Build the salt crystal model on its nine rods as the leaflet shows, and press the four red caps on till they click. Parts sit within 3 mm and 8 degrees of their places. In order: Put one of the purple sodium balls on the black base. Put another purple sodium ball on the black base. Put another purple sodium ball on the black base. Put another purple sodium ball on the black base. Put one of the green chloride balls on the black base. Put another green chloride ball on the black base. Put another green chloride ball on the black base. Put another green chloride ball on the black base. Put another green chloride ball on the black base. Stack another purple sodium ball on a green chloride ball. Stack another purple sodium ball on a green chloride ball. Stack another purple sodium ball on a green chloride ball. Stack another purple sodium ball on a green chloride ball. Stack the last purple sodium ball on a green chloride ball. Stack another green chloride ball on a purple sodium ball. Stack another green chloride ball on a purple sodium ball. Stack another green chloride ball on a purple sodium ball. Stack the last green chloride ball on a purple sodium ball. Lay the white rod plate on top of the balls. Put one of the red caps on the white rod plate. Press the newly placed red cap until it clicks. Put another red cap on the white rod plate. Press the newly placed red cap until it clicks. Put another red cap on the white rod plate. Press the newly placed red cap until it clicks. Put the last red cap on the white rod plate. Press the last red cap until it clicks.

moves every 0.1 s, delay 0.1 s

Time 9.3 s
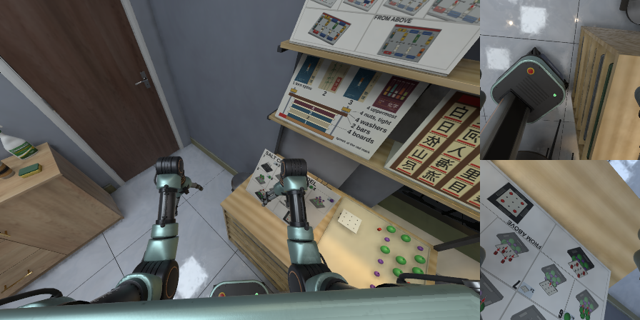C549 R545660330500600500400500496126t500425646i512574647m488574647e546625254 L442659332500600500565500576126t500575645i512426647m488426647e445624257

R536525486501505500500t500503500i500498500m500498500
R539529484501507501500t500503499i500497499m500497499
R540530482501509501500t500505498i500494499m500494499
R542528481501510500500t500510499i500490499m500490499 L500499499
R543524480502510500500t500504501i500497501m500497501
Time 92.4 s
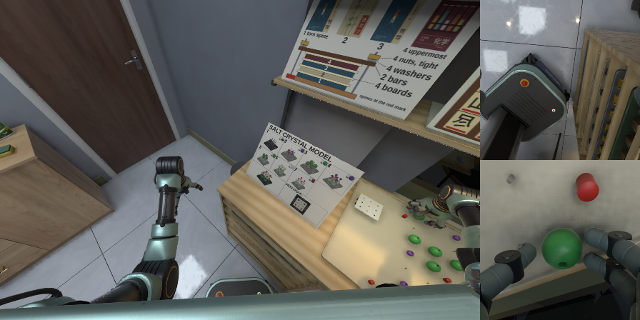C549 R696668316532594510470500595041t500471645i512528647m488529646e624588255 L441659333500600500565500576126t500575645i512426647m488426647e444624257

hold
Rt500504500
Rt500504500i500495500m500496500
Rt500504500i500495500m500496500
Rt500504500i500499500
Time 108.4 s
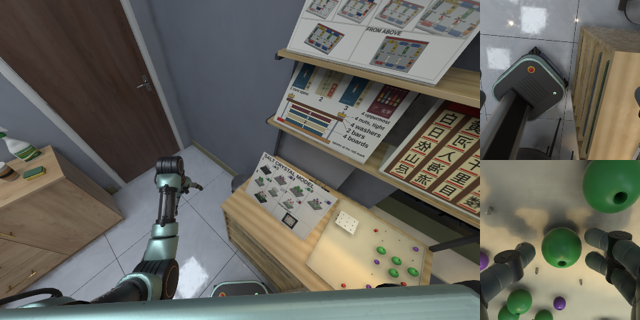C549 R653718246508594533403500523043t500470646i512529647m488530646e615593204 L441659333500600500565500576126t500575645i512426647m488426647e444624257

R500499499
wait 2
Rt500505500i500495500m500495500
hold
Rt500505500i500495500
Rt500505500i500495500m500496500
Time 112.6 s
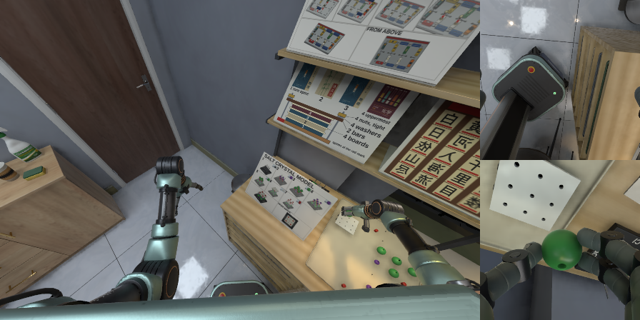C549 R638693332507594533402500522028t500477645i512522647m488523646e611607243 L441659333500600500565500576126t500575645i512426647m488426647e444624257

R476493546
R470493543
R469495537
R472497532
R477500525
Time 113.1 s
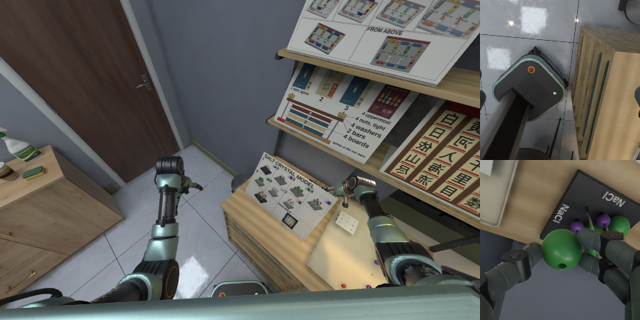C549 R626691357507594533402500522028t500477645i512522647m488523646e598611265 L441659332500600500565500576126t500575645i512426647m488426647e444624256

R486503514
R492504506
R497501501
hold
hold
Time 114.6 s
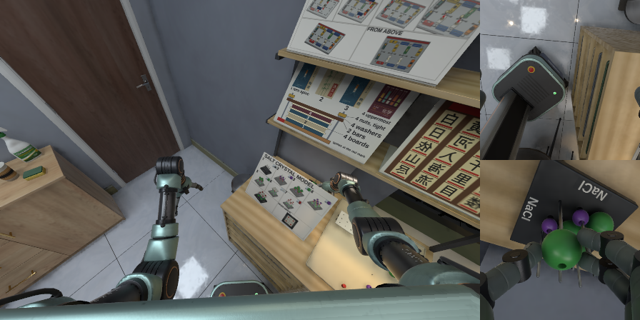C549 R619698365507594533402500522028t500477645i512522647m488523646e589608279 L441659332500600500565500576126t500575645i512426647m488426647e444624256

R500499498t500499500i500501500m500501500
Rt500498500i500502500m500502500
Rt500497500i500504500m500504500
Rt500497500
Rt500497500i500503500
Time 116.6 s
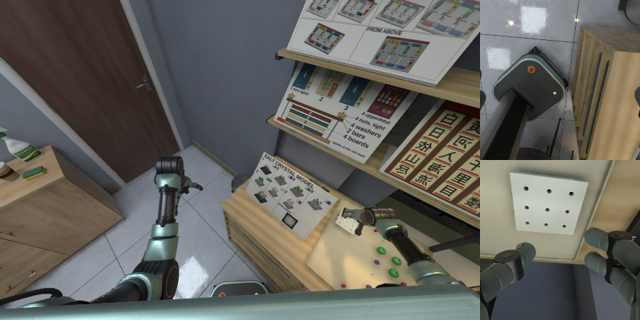C549 R640694321522592533417500556042t500470646i512529647m488529647e613606232 L441659333500600500565500576126t500575645i512426647m488426647e444624257

R495506446502516498500t500499500i500502500m500501500
R494506446502515498500t500499500
R494506446502515499500t500499500m500501500
R494506444501516499500t500499500
R495506445501516498500t500498500i500501500m500501500
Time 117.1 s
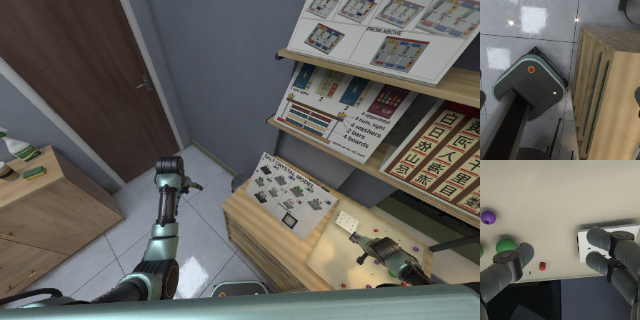C549 R639698291534590528437500577045t500469646i512531647m488530647e617596212 L441659333500600500565500576126t500575645i512426647m488426647e444624257

R497506445501516498500t500499500m500501500
R499505446501516498500t500499500i500501500m500502500
R501505446501516498500t500499500m500501500
R503505444501515498500
R504504446501513498500
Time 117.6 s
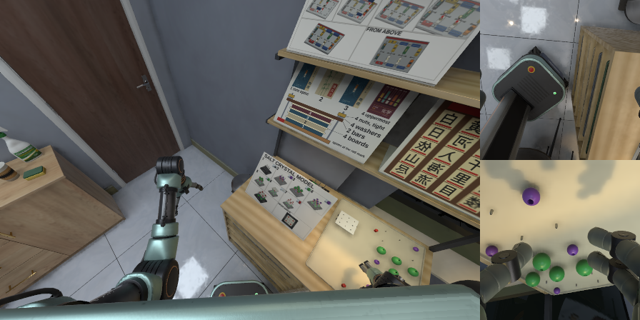C549 R638702261544588518463500593048t500467646i512532647m488532647e615590199 L441659333500600500565500576126t500575645i512426647m488426647e444624257

R506504448500511498500
R506505454500507499500
R504507467500503499500
R502511479
R500513490500501500500
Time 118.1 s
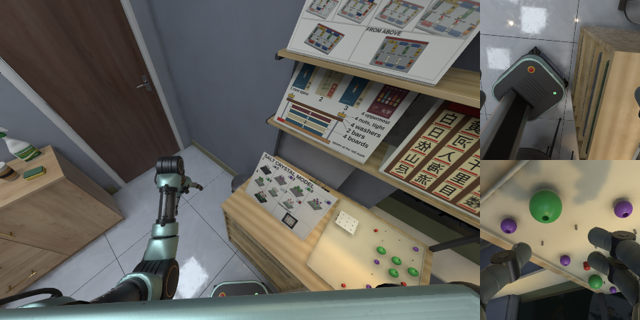C549 R641705237549586511478500598048t500467646i512532647m488532647e612585191 L441659333500600500565500576126t500575645i512426647m488426647e444624258

R499508497
R499502499
hold
hold
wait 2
R499499500
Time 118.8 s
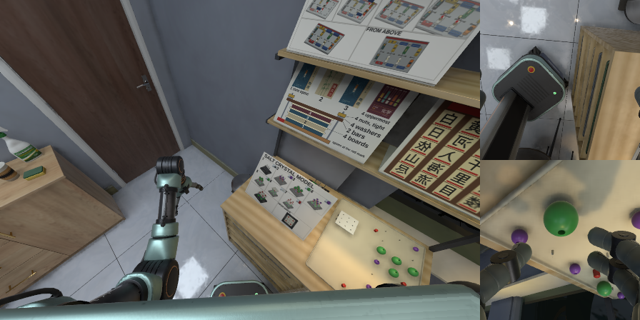C549 R641709234549586511479500598048t500467646i512532647m488532647e609588190 L441659333500600500565500576126t500575645i512426647m488426647e444624257

hold
R500499500
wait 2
R499505499
R499511499i500499500
R499514499t500504499i500497499m500497499
R499514500t500503500i500497500m500497500
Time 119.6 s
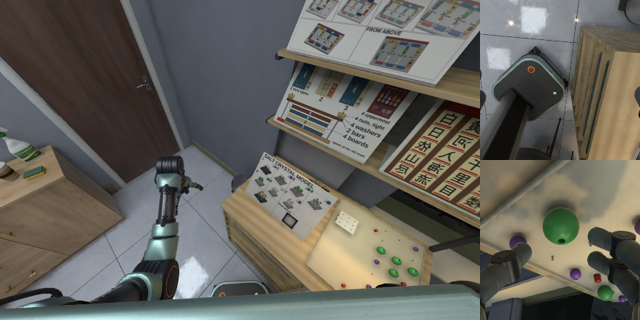C549 R642712234549587510479500598048t500467646i512531647m488532647e607591190 L441659333500600500565500576126t500575645i512426647m488426647e444624257

R499513499t500503500i500498500
R499511499
R499506499
hold
hold
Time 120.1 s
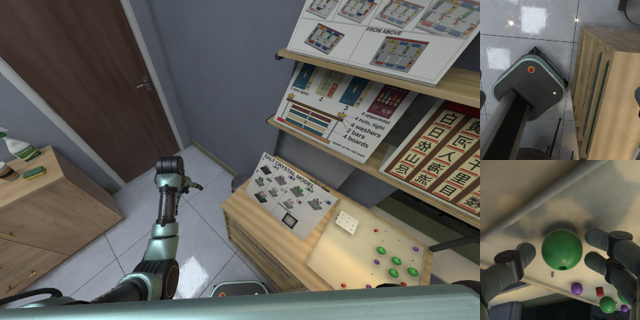C549 R641718234549587510479500598042t500470645i512529647m488529647e602597192 L441659333500600500565500576126t500575645i512426647m488426647e444624257

Rt500504500i500496500m500496500
Rt500505500i500495500m500495500
Rt500505500i500495500m500495500
Rt500505500i500495500m500495500
Rt500505500i500495500m500495500
Rt500499500i500498500m500495500
Rt500502499i500498499m500498499
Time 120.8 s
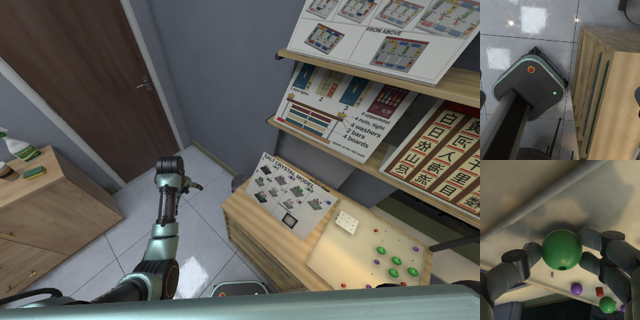C549 R641718234549587510479500598030t500476646i512523647m488523647e602597192 L441659333500600500565500576126t500575645i512426647m488426647e444624257

Rt500506498i500496499m500497499
Ri500498499m500499499
Ri500497499m500498499
R499498500m500497499
R499495500i500496499m500496499
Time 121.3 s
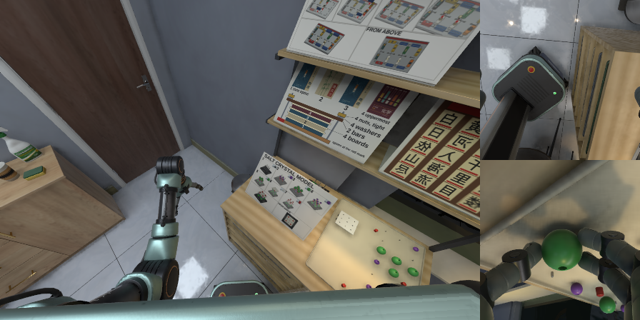C549 R642718234549587510479500598029t500477645i512523647m488523647e602597192 L441659333500600500565500576126t500575645i512426647m488426647e444624257

R499490499
R500483499
R500478500
R499475505
R498473513500499500500
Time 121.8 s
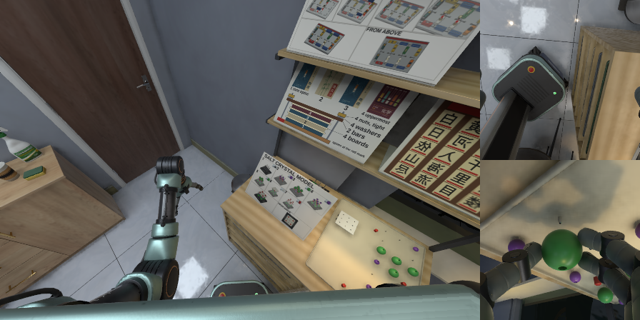C549 R642712234549587511479500598029t500477645i512523647m488523646e607591190 L441659333500600500565500576126t500575645i512426647m488426647e444624258

R496478527500496500500
R494483541500494500500
R494487550500492500500
R495490551500490499500
R495490552500488499500
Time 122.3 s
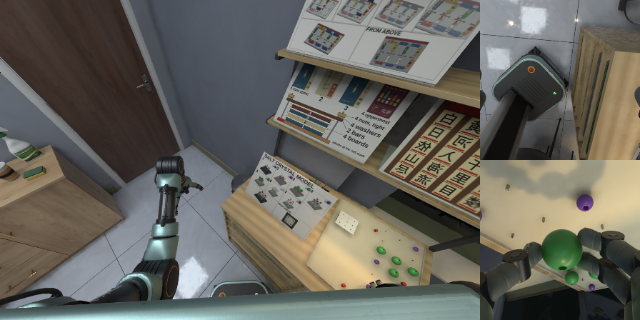C549 R640701252548587515471500596029t500477645i512523647m488523646e615586196 L441659333500600500565500576126t500575645i512426647m488426647e444624257

R495490553500487500500
R497490553501487500500
R499491551501488500500
R499491553500488500500
R500490554500487500500
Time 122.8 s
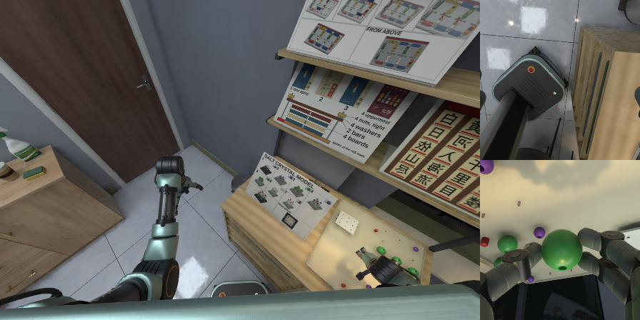C549 R638697281543586525450500586029t500477645i512523647m488523646e617593206 L441659333500600500565500576126t500575645i512426647m488426647e444624257

R501491553501487500500
R501491552501488500500
R500491553500488500500
R500491553500487500500
R499492552500487499500
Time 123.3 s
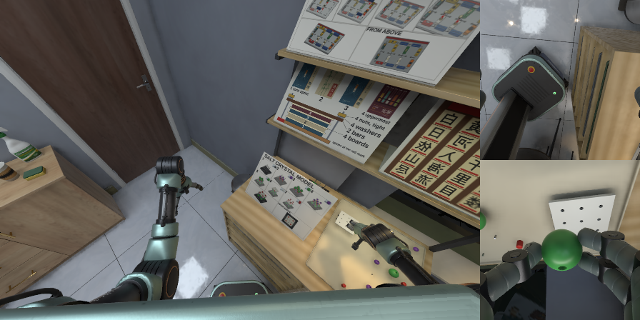C549 R639692311536587535431500572029t500477645i512523647m488523646e614603221 L441659333500600500565500576126t500575645i512426647m488426647e444624257

R498493553501488499500
R496494552501488500500
R494494552500487500500
R491494553500487500500
R489496551500489499500
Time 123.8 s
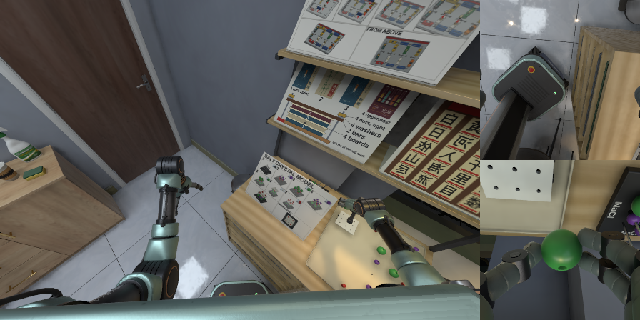C549 R638690341527587542416500554029t500477645i512523647m488523646e606611243 L441659333500600500565500576126t500575645i512426647m488426647e444624257

R487497553501490499500
R485498550501492500500
R485500544500495500500
R488502536500498499500
R491505525
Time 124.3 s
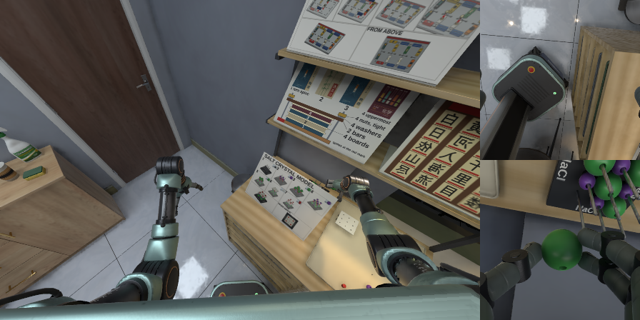C549 R631690368519587546408499539029t500477645i512523647m488523646e594610271 L441659332500600500565500576126t500575645i512426647m488426647e444624256

R494507513
R497505504500500500500
hold
hold
hold
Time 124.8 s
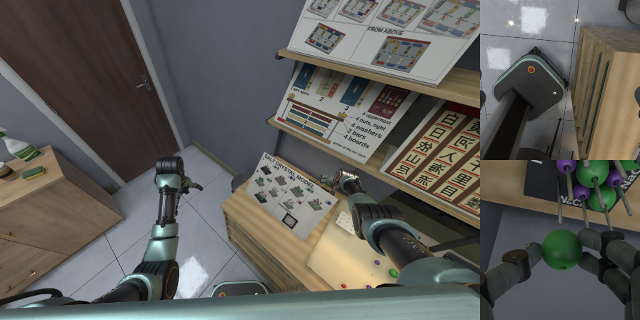C549 R629693376519586546408500539029t500477645i512523647m488523646e589602286 L441659332500600500565500576126t500575645i512426647m488426647e444624256

hold
hold
R499497498
R499497497
hold
hold
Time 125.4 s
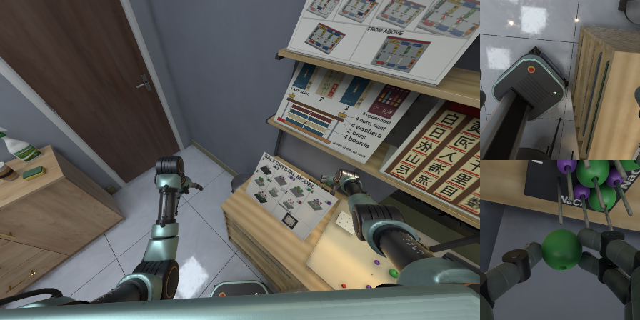C549 R629693376519587546408500539029t500477645i512523647m488523646e589603285 L441659332500600500565500576126t500575645i512426647m488426647e444624256

hold
R499497498
Re501505497 L499502499
R499497498e502512493 L499507499e500507501
Re503518490 L499511498e500511501
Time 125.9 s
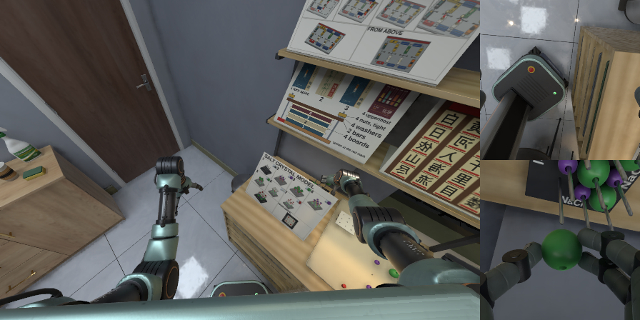C549 R629692376519586546408500539029t500477645i512523647m488523646e589603284 L441659332500600500565500576126t500575645i512426647m488426647e444624256

Re504521489 L499513498e500514502
Re505522490 L499514499e500516502
R499498499e504519493 L500514499e500515502
Re503514496 L500511499e500512502
R499499499 L499507499e500507502
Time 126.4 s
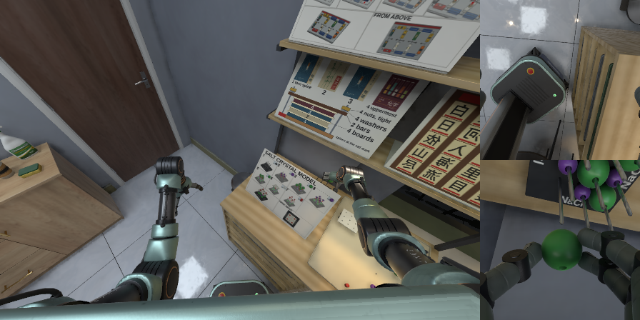C549 R629684376519587546408500539029t500477645i512523647m488523646e592607277 L441659332500600500565500576126t500575645i512426647m488426647e444624256

hold
hold
R498502499
R498506499
R498506499
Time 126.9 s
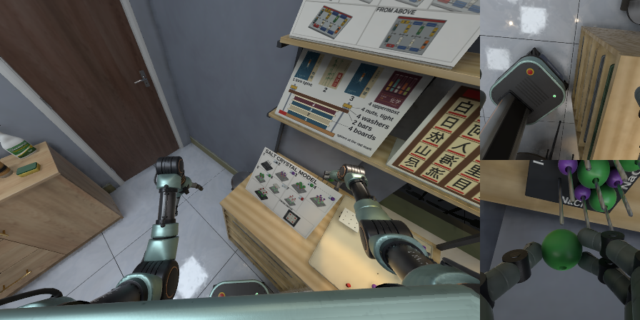C549 R629683376519586546408500539029t500477645i512523647m488523646e592607277 L441659332500600500565500576126t500575645i512426647m488426647e444624256

R499505499
R499505499
R499505498
R499503498
Rt500504499m500497499
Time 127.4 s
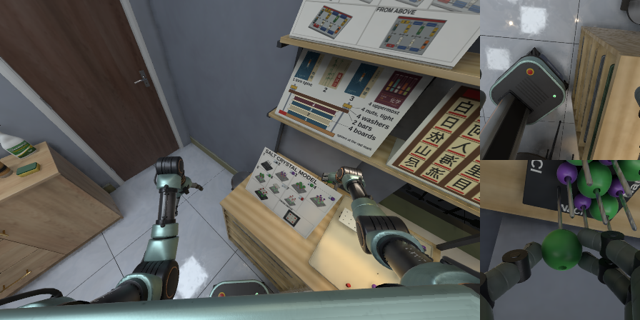C549 R628687376519586546408500539029t500477645i512523647m488523646e591606279 L441659332500600500565500576126t500575645i512426647m488426647e444624256

Rt500501500i500499500m500499500
Rt500499500i500501500m500501500
Rt500498500i500502500m500502500
Rt500497500i500504500m500504500
Rt500497500
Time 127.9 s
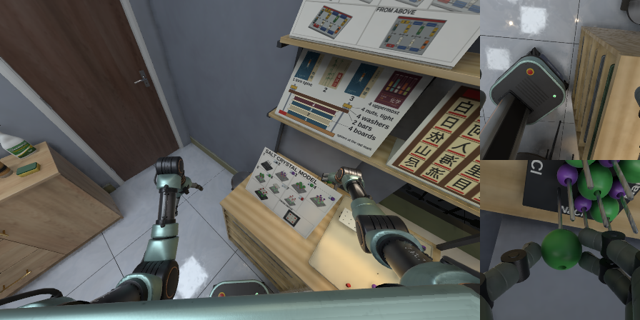C549 R628688376519586546408500539031t500475645i512524647m488524647e591606279 L441659332500600500565500576126t500575645i512426647m488426647e444624256

hold
Rt500498500
R499497498
R500491497
R503485492
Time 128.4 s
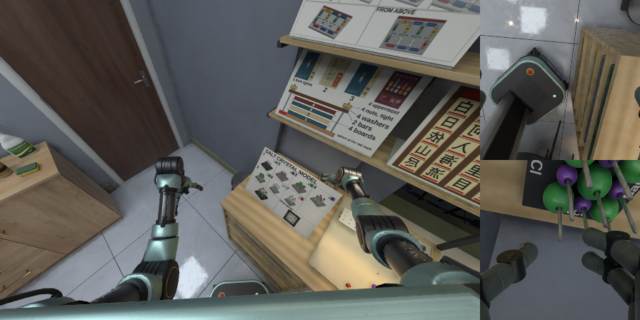C549 R628687376519586546408500539038t500472646i512527647m488527647e591606279 L441659332500600500565500576126t500575645i512426647m488426647e444624256

R508485479499502500500
R513490465499505501500
R516495457498510502500
R517498454496515503500
R515500454495517503500
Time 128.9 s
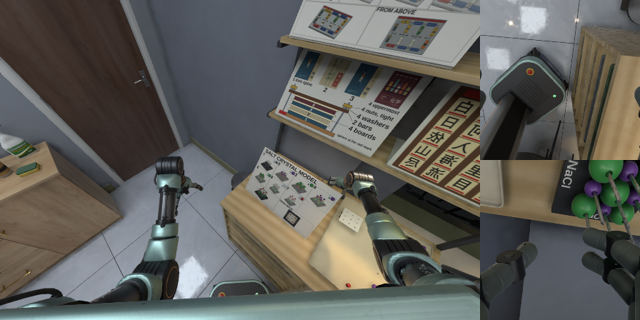C549 R634682363522588543411499546038t500472646i512527647m488527647e599611263 L441659332500600500565500576126t500575645i512426647m488426647e444624256

R511502455495518503500
R507503456496518504500
R505503456496518505500
R503504454496518505500
R501505453497518505500
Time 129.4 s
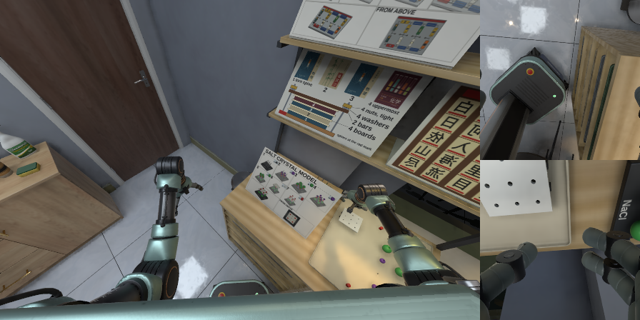C549 R640684338527592527432499573038t500472646i512527647m488527647e608609246 L441659333500600500565500576126t500575645i512426647m488426647e444624257

R500505454497518505500
R498506455497518505500
R497506455497518505500
R497507454498518506500t500501500i500499500m500499500
R498506455499518506500
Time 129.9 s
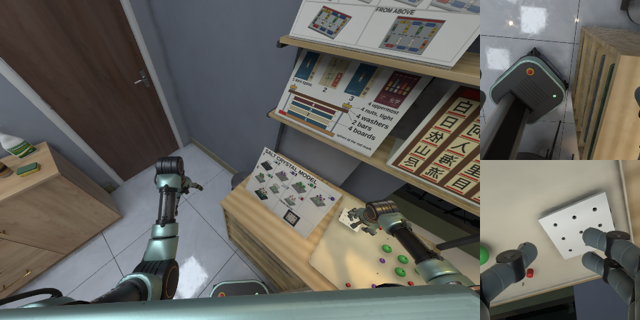C549 R640688313526596513461498592038t500472646i512527647m488527647e617602232 L441659333500600500565500576126t500575645i512426647m488426647e444624257

R499506454499518506500
R499506454499518506500
R500507454499518506500
R501506455500518506500
R502506454500518506500
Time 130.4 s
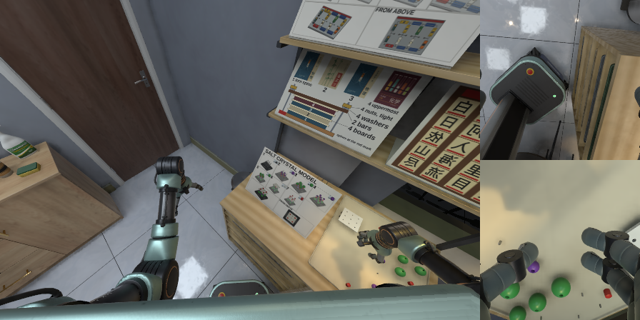C549 R639692288518598504494497600037t500472646i512526647m488526647e625588221 L441659333500600500565500576126t500575645i512426647m488426647e444624257

R503506450500516506500
R504507450501513505500
R503509456501508503500
R503510465500504501500
R502512478
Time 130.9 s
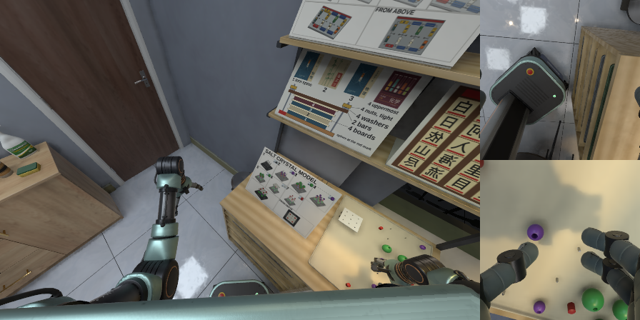C549 R641697263509600502521497598037t500472646i512526647m488526647e631573217 L441659333500600500565500576126t500575645i512426647m488426647e444624257

R500513489
R499509496
hold
hold
hold
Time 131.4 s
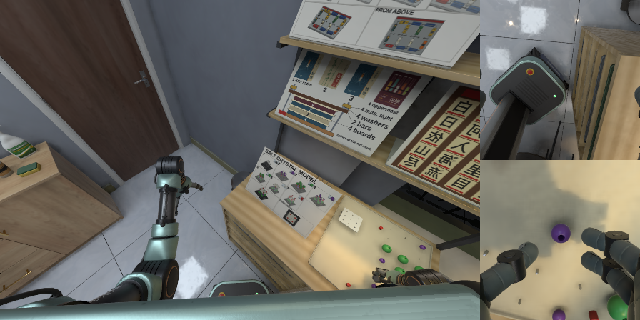C549 R641702257509600501522497598037t500472646i512526647m488526647e628578212 L441659333500600500565500576126t500575645i512426647m488426647e444624257

hold
hold
R499499499
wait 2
R499503500
R499508500t500504500i500496500m500496500
R499511499t500503499i500497499m500498499
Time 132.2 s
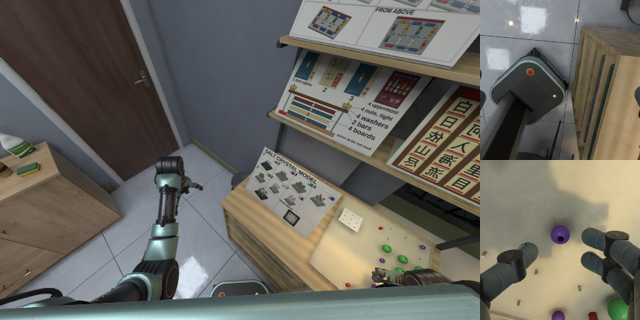C549 R641703257509600501522497598036t500473646i512526647m488526647e627579211 L441659333500600500565500576126t500575645i512426647m488426647e444624257

R499512498t500503500i500497500m500497500
R499511499t500502500m500499500
R499509500t500504499i500497499m500497499
R499505500t500501500i500499500m500499500
R499501499t500503499i500497499m500497499
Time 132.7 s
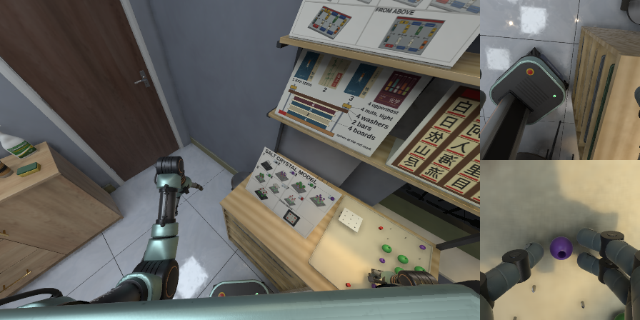C549 R641710257509600501522497598027t500478645i512522646m488522646e622588210 L441659333500600500565500576126t500575645i512426647m488426647e444624257

Rt500501501i500499501m500499501 L499499499
Rt500501500i500499500
Rt500501501i500498501m500499501
Rt500504500i500495500m500495500
Rm500495500
Rt500505500i500495500m500495500
Rt500504500i500495500m500495500
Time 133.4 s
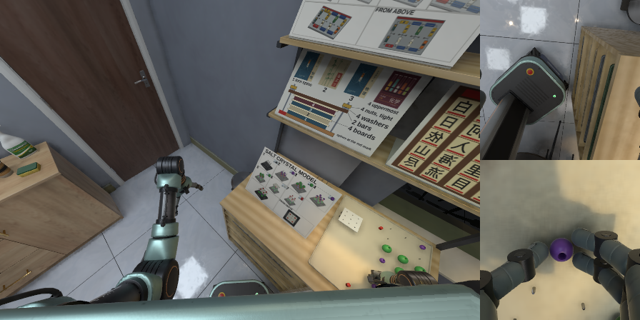C549 R641710257509600501522497598018t500482645i512517647m488517647e621589209 L441659333500600500565500576126t500575645i512426647m488426647e444624257

Rt500504500i500495500m500495500
Rt500501500i500499500m500499500
Rt500504499i500498499m500498499
Rt500505498i500497498m500497498
Rt500506498i500495498m500496498
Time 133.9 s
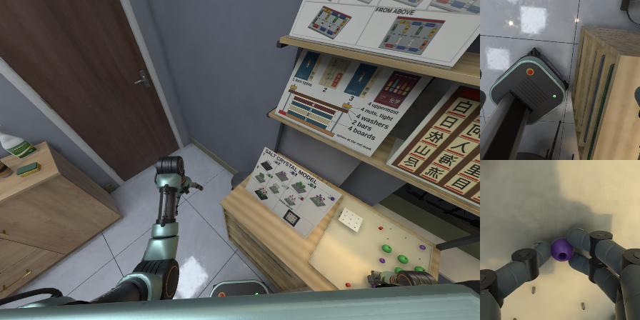C549 R641710257509600501522497598013t500484646i512514647m488515647e621589209 L441659333500600500565500576126t500575645i512426647m488426647e444624257

Rm500496499
Ri500496499
hold
hold
R499496499
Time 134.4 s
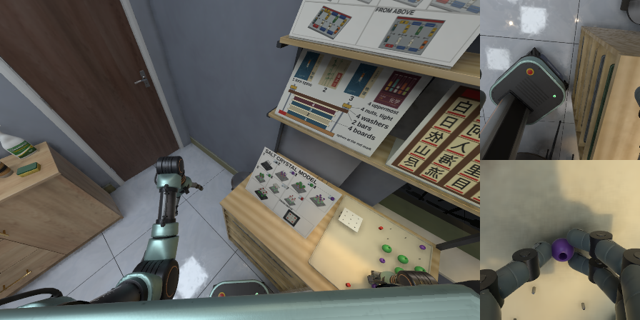C549 R641710257509600501522497598012t500485646i512514647m488514647e621589209 L441659333500600500565500576126t500575645i512426647m488426647e444624257

R499494499
R499493499
R499492499
R500485499
R499477501
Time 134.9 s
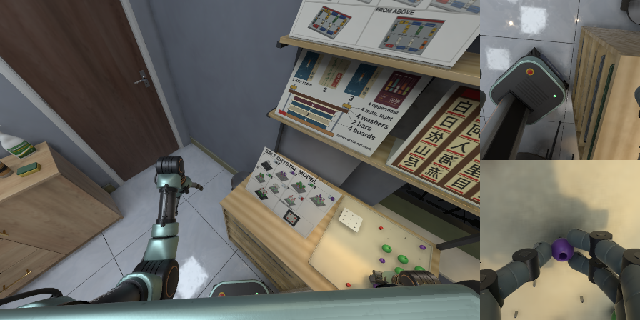C549 R641706257509600501522497598012t500485646i512514647m488514647e623586210 L441659333500600500565500576126t500575645i512426647m488426647e444624257

R497475509
R495477519
R494482533
R494486544
R494489550
